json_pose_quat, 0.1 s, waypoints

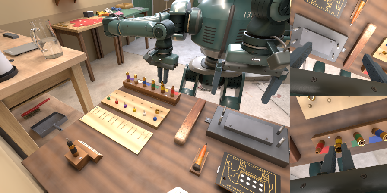R 314 -213 94, 0 0 -100, -21 -98 0, 13. L 479 42 200, 0 0 -100, 0 -100 0, 110. Base. Camera 870 -54 455, -72 -32 -61, -37 93 -5
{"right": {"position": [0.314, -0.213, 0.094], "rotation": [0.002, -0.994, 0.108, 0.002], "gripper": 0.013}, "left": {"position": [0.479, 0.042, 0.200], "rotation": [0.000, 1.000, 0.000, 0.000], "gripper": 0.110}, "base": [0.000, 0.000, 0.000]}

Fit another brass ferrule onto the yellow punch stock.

{"right": {"position": [0.314, -0.213, 0.086], "rotation": [-0.001, -0.994, 0.112, 0.002], "gripper": 0.000}, "left": {"position": [0.478, 0.042, 0.200]}}
